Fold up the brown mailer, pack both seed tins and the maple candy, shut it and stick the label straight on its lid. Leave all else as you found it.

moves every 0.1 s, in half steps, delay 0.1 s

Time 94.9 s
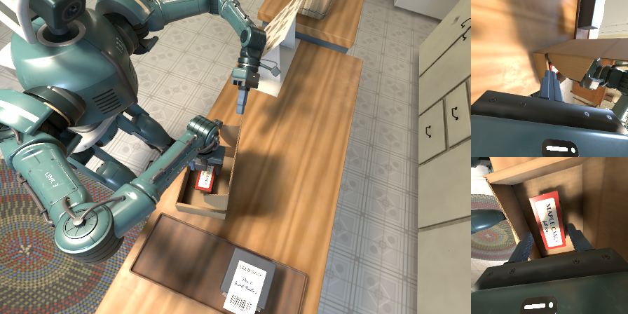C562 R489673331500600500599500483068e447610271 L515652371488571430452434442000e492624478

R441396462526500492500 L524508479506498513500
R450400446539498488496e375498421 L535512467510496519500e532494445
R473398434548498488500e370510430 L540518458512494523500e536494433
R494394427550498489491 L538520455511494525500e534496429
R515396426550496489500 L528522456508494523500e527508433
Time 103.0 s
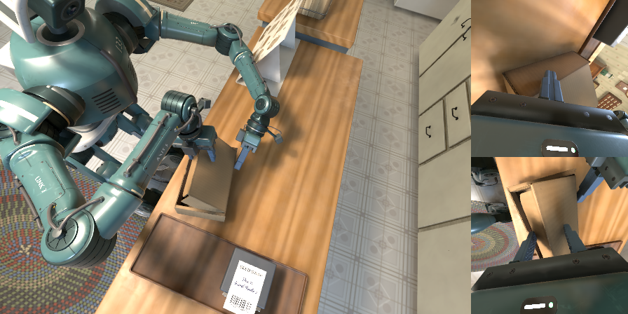C562 R488659333522598496596478483055e444610268 L515678336464568437488429430000e504636439

R493538500496500470500e492518493
R493532500498500480512
R490524501501500498500
R485518503501500514514
R480520502503500523500
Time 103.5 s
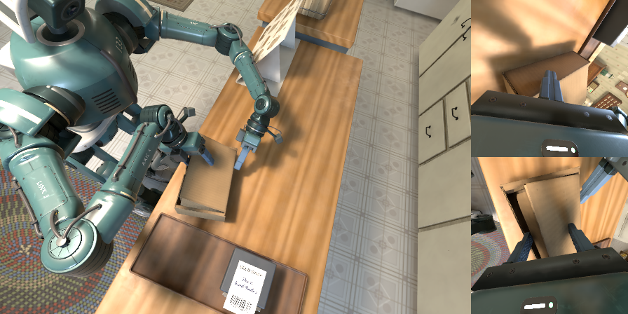C562 R485667334541591493590458485072e441614266 L515677335464568437488429430000e504635439

R482522503503500523505
R480534502502500520500
R482546503502500517500
R483560502
R483570502
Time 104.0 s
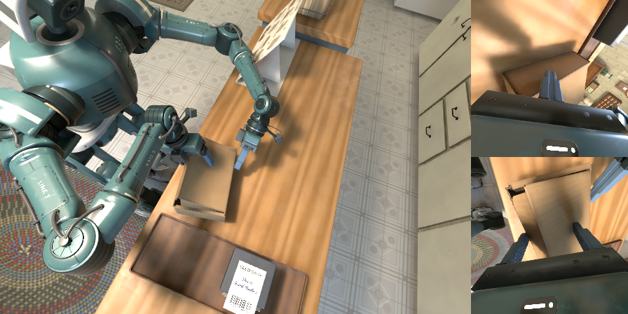C562 R483669334533594494593466483089e442615266 L515677336464568436488429431000e504635439

R483570502
R504502498500500500500 L504504498500500500500
hold
hold
hold
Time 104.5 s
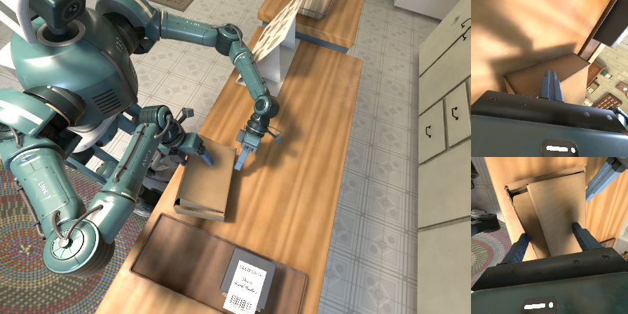C562 R484669334539592493590460484087e442615266 L515678335465569436488429430000e504636439

L502500501
R500506500500500507496
R500500500502500520500 L498500496501500503500
R501492498504498533490 L495500493
R505490499504498525490 L493502492
